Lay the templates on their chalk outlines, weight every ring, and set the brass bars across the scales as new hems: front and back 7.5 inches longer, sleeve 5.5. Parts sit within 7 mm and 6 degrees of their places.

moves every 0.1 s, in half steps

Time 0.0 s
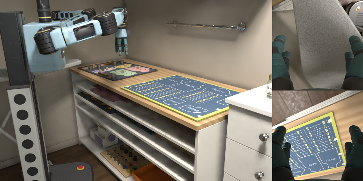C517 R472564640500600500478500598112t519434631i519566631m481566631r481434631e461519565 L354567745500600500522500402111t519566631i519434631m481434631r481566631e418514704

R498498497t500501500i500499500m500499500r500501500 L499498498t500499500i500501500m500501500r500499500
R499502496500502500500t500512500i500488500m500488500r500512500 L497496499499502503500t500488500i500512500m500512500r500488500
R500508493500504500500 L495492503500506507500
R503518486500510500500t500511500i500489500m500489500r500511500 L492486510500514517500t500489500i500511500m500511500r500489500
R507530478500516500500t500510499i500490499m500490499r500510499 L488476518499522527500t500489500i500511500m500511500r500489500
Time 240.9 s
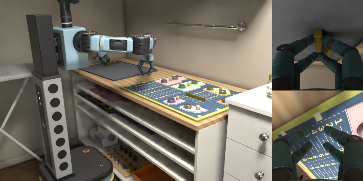C517 R507605670488599499599512512022t518481631i519519631m481519631r481481631e500549596 L427618827540586532438500578008t519513630i519488631m481495628r481506628e344554767

L470500443487500516500t500488495i500521490m500513493r500487493
L473500446487500513500t500490496i500517492m500511494r500489494
L479500459491500511500t500496499i500506498m500504498r500496498
L485500471493500507500t500501500i500499500m500499500r500501500
L493500483t500503500i500496500m500496500r500504500
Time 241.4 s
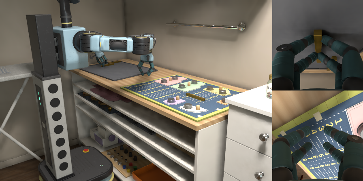C517 R507605670488599499599512512022t518481631i519519631m481519631r481481631e500549596 L422618817531591525437500578010t519514631i519487631m481494628r481507628e340552766

Lt500505499i500495499m500495500r500505500
Lt500508500i500492499m500489501r500510501
L499498498i500494500m500489502r500510502
Lt500503501m500491502r500509502
Lm500494502
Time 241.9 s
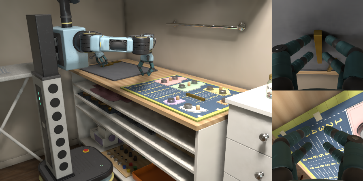C517 R507605670488599499599512512022t518481631i519519631m481519631r481481631e500549596 L422618817531592524438500578026t519522631i519480631m481483630r481517630e340552766

hold
R501500494 L499494498r500502501
R504498492 L499488498m500499500
R509498484 L499474498
R515498475 L501456497
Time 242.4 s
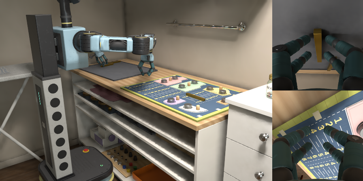C517 R508605670488599499599512512022t518481631i519519631m481519631r481481631e499549595 L422617817531592524438500578026t519521631i519479631m481479631r481521631e339551766

R521500466 L502440499498500504500t500498499i500503499m500504499r500497499
R523500463 L508432504492498510500t500493498i500510497m500511497r500490497
R521500466 L516440516485494517500t500497499i500504499m500504499r500496499
R517500476 L527462525476490529500t500494498i500510497m500510497r500490497
R510500486 L528482527474490532500t500502502i500496502m500495502r500504502
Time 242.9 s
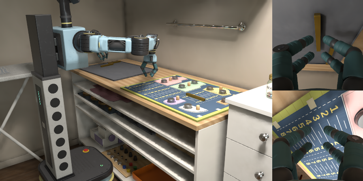C517 R512605663488599499599512512022t518481631i519519631m481519631r481481631e498549590 L424605819522596518435501576015t519517629i519485629m481486629r481515629e347551768

L526492521476492529500
L517494510485494520500m500493502r500506502
hold
hold
hold
